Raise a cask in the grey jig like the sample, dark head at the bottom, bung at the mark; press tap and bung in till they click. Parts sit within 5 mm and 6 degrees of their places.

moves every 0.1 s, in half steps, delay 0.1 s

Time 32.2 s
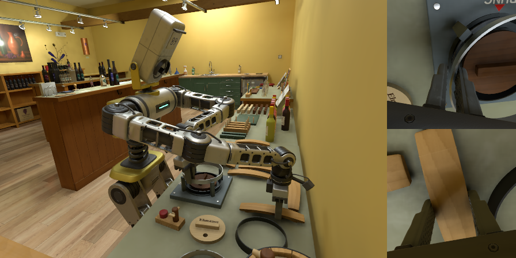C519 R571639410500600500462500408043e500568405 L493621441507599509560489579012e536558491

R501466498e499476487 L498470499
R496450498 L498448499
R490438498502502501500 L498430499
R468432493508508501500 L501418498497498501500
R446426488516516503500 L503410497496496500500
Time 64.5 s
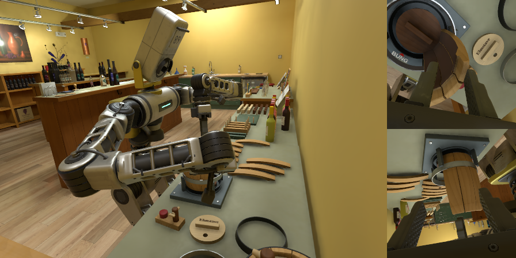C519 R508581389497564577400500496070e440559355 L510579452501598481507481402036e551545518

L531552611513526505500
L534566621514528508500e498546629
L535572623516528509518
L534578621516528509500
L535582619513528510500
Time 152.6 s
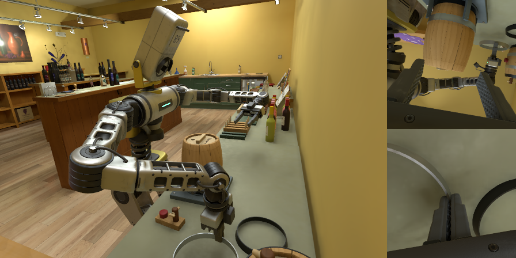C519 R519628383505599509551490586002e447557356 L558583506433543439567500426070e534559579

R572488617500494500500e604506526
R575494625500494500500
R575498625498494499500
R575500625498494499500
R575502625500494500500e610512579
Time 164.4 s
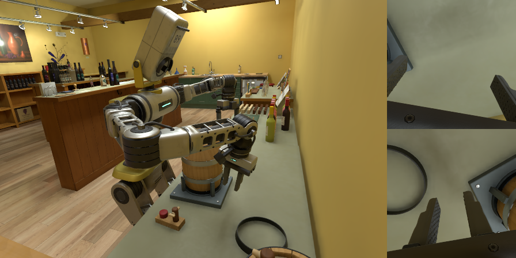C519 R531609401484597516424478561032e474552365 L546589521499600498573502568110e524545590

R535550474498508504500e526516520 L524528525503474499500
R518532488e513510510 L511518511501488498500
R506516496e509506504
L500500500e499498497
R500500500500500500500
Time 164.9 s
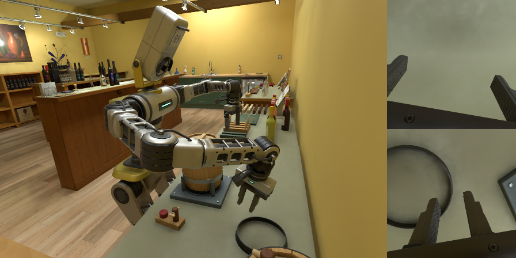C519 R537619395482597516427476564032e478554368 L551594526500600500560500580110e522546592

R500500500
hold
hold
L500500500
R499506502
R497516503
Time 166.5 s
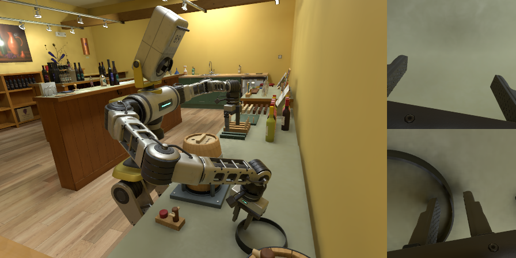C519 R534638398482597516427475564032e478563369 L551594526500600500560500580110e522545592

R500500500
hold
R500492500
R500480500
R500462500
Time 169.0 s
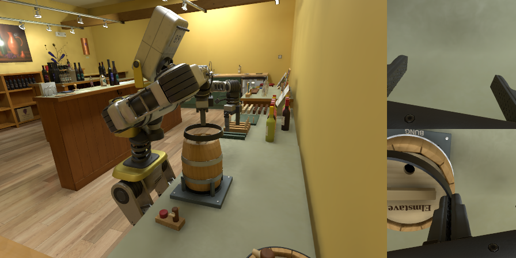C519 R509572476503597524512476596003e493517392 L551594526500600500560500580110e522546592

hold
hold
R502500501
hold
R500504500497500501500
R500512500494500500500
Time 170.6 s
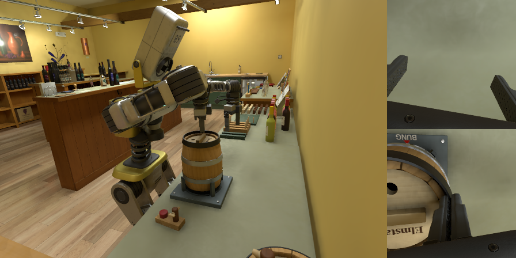C519 R508580477503598521513479597008e496519395 L551594526500600500560500580110e522546592

R500500500
hold
R501494498
R499480497
R499460493
R497444486
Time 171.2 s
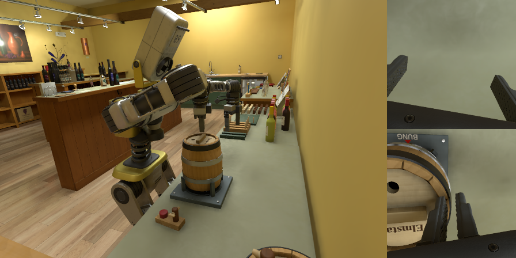C519 R508577477503598520513480597013e495517395 L551594526500600500560500580110e522546592

R495448465499500502500e472480473
R491470438497500501500
R485496407493498501500
R480512379491498501500
R478522363491500501500
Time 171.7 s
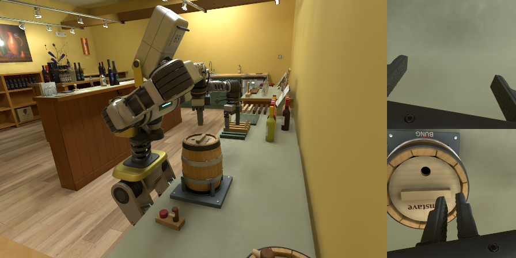C519 R506569461503599517513483598013e483518379 L551594526500600500560500580110e522546592

R478530356490500502500e399542405
R476536355490500502500e389546418
R476538355490500502500e384552431
R476540355488500502500e382554446
R476542355488498502500e384554462
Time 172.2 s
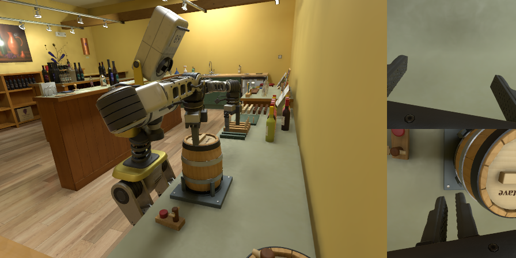C519 R499579418502600509513491599013e452531358 L551594526500600500560500580110e522546592

R478546361488498502500e389550475
R481548366490500502500
R482548384490500502500
R486544409493500501500
R491534440494500500500
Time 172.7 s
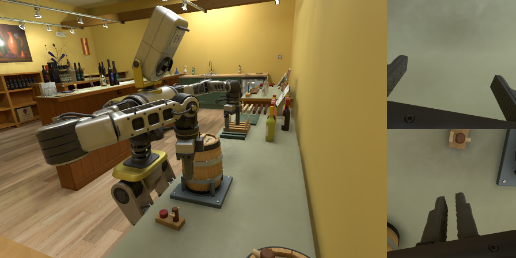C519 R493590388500600502512498599013e428543355 L551594526500600500560500580110e522546592

R495522470
R500512489
hold
hold
hold
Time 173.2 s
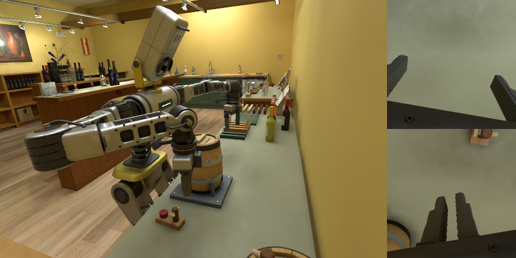C519 R493594382500600500512500599013e426544355 L551594526500600500560500580110e522546592

B495500500
B483500500
B470500500
L495498502500500500500 B463500500
B468500500
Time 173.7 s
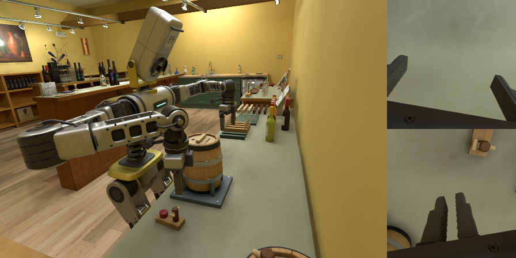C519 R482594386500600500512500599013e416544359 L541594530500600500560500580110e512546596

B482500500
hold
hold
hold
hold
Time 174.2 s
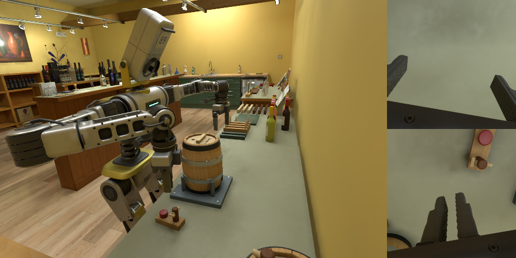C519 R479594388500600500512500599013e412544361 L537594531500600500560500580110e508546597

hold
R500500500
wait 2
R500494504500492500500
R500492511500480500500
R502502520500458500500
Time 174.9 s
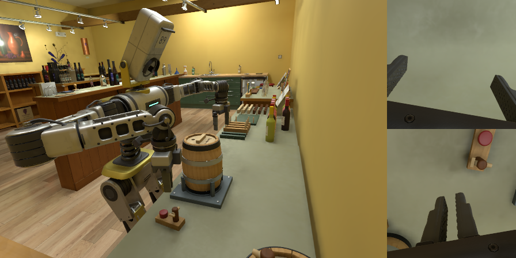C519 R478593389500600500505500600013e412544361 L537594531500600500560500580110e508546597

R502516531500436500525
R502534542500416500500
R503546549500404500500
R504554547500404500500
R502556542500414500500e533508499
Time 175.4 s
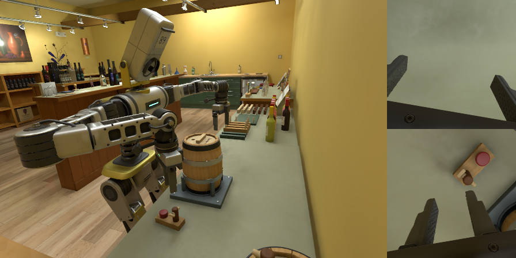C519 R479601399500600500441500581038e419545360 L537594532500600500560500580110e508546597

R502550531500436500500e527506498
R502540520500458500500e520506500
R500524511500478500500
R500508504
hold
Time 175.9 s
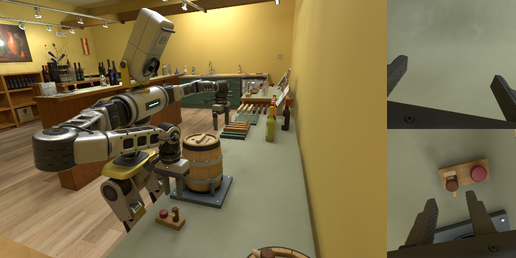C519 R480611405500600500412500548038e424547360 L537594532500600500560500580110e508546597

hold
hold
R501512498
R500526500500502500500
R502546501500504500500
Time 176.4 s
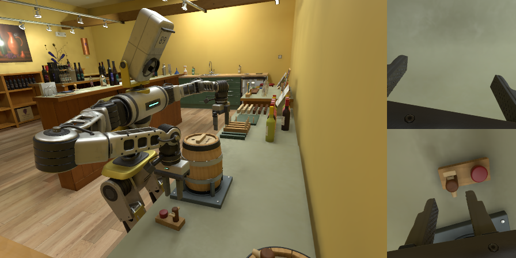C519 R480614405500600500413500548038e425548360 L537594532500600500560500580110e508546597

R502560501
R500564500
R500558500
R500544500
R500530500
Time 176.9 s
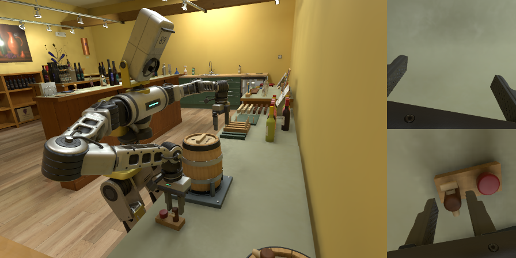C519 R480629405500600500413500550038e428553360 L537594532500600500560500580110e508546597

R500516500
R500506500500502500462
hold
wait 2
R500498500
R500486500
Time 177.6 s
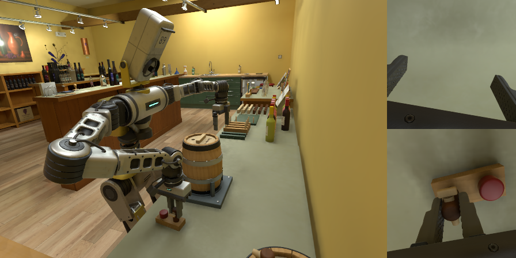C519 R480632405500600500414500550020e428554361 L537594532500600500560500580110e508546597

R500470500
R502454501500498500500
R501440503e491474496
R500422504500496500500e491466496
R501404507500494500500
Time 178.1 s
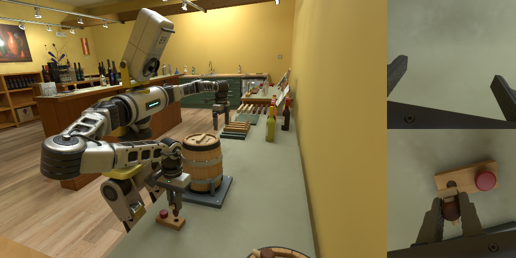C519 R480617406500600500413500549020e426548360 L537594531500600500560500580110e508546597

R504382517500486500500
R508368527500478500500
R513368540500466500500
R517374553501454503500e561440515
R520388565501442503500
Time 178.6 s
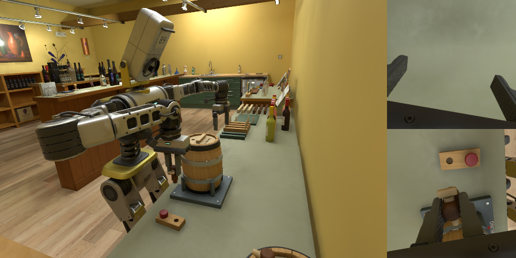C519 R482587413501600500405501530020e433536362 L537594532500600500560500580110e508546597

R525404575500434500500
R527424585500428500500
R529442590500424500500
R530460593500422500500e591464558
R529474595502420501500e585474562
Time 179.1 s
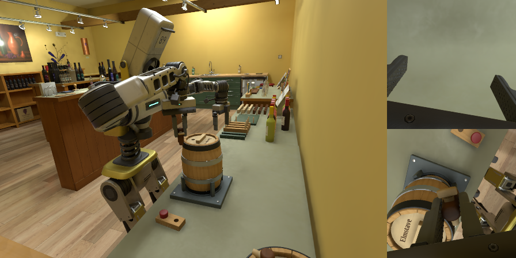C519 R490564437500600499409500459020e458523374 L537594532500600500560500580110e508546597

R529488595502420501500e584488568
R527500590501422498500e577498569
R524510577501432498500e562506559
R520514561502448501500e547510548
R513514540502466501500
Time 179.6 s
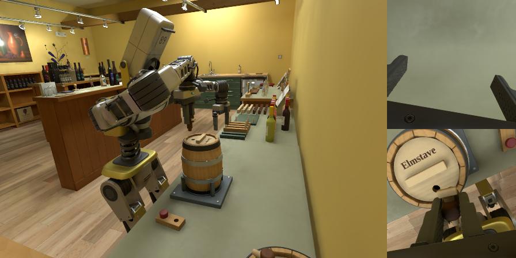C519 R496564458500600500450500414020e477522391 L537594532500600500560500580110e508546597

R506512522501480498500
R503508508
hold
hold
hold
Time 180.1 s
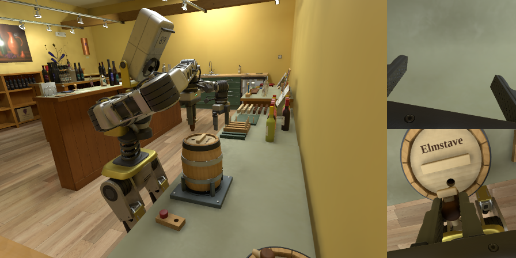C519 R498566462501600500461500408020e479523393 L537594532500600500560500580110e508546597

R500506500501500503500
R499516502501502503500
R501528503501502503500
R501536503501502503500
R501536503
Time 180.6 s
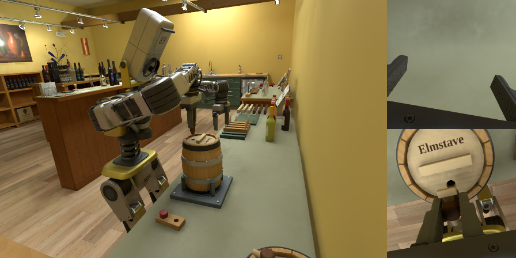C519 R498573462498600501460500408020e480527393 L537594532500600500560500580110e508546597

R500532500
R500526500
R500522500
R500520500
R500520500
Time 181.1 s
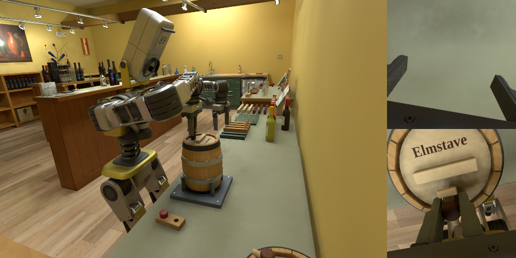C519 R498578462498600501460500408020e481531392 L537594532500600500560500580110e508546597

R500522500
R500528500
R500528500
hold
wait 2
R500520500
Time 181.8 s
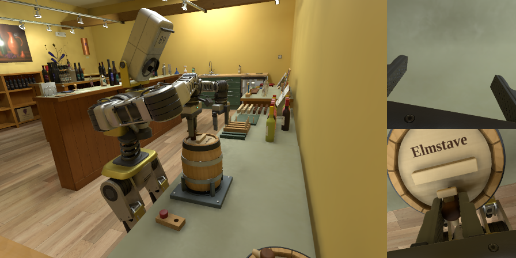C519 R498579462499600501460500408020e481531392 L536594532500600500560500580110e508546597

R500512500
R500502500e498496499
R500494500
R500490500
R500490500
hold
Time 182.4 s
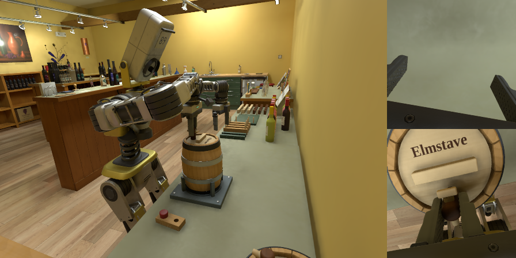C519 R498578462498600501460500408020e481530392 L537594532500600500560500580110e508546597

hold
hold
R500502500
R500508500
R500508500
R500506500500500500524
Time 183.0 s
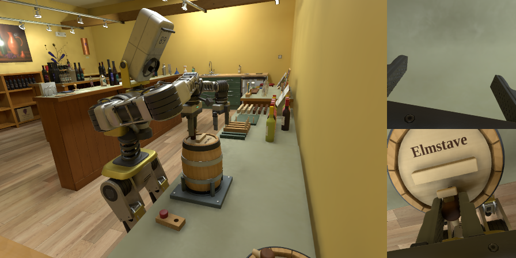C519 R498579462498600501460500408023e481530392 L537594531500600500560500580110e508546597

hold
hold
hold
R500498500
R500486500
R500468500
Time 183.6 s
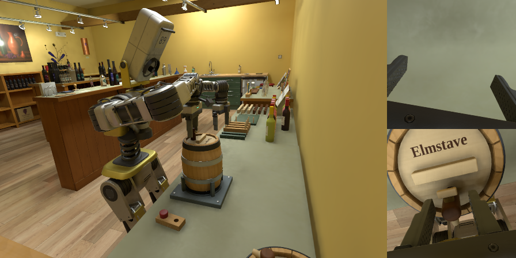C519 R498577462498600501460500408044e481530392 L537594531500600500560500580110e508546597

R499446497
R498432490501498503500
R487450469500492511500
R477484442500486520500e471502462
R467522414502480527500e450512438
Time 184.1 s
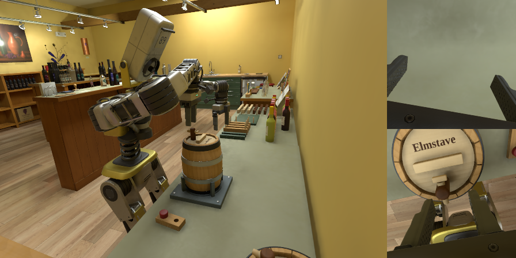C519 R494566453488599501467497406044e476526389 L537594532500600500560500580110e508546597

R459552396503476529500e442536428
R454574392504474532500e436542430
R456586394506476533510e437550439
R459596400506478531500e443560450
R463606408505480528500e449554461
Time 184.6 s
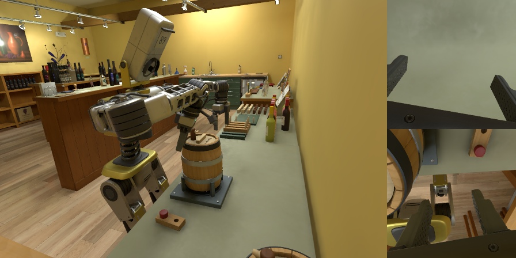C519 R483589425460591501490496401054e459538371 L537594531500600500560500580110e508546597

R468612421505482524500e461540475
R475616435507486520500e473546482
R484608456505490513500e486548492
R490594472501494507500
R497564488
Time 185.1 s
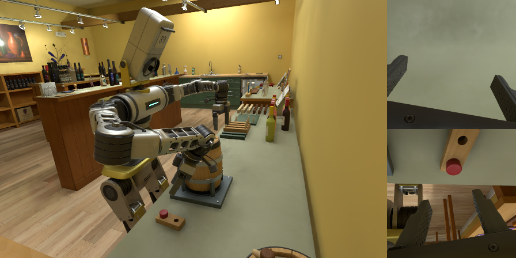C519 R477617412447585500499500400054e453551367 L537594532500600500560500580110e508546597

R500536496500498500500
R500518500
R500506500
hold
hold
hold
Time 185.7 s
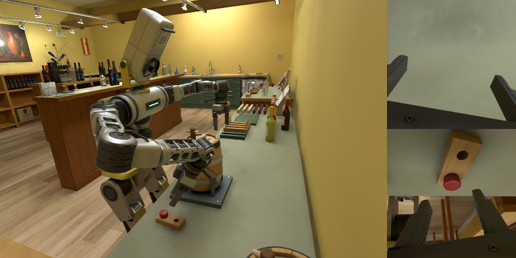C519 R477620412447585500500500400054e453553367 L537594532500600500560500580110e508546597

R494508500
R487520501
R476538501
R468550499
R468550498
R472542499
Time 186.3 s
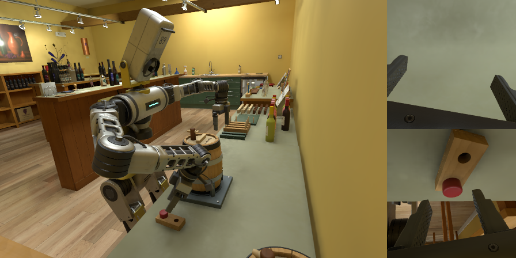C519 R471629412447585500500500400054e450558366 L537594532500600500560500580110e508546597

R480530500
R489520500
R496510500
hold
hold
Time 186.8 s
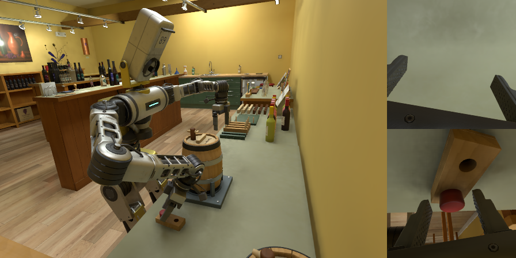C519 R468635412447585500500500400054e449560366 L537594532500600500560500580110e508546597

R500498500500500500460
R500498500500500500460
R500500500500500500460
R500500500500500500490
R500498500500500500490
R500488500500500500490e501488498
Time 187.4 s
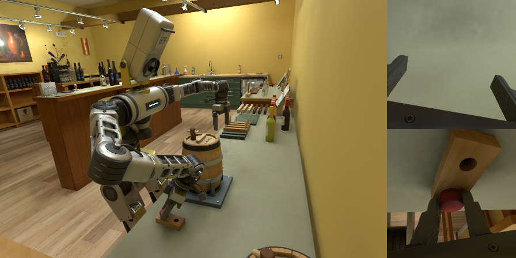C519 R468635412447585500500500400030e449560366 L537594532500600500560500580110e508546597

R500472500
R500452500
R500442500
R500454500
R500476500
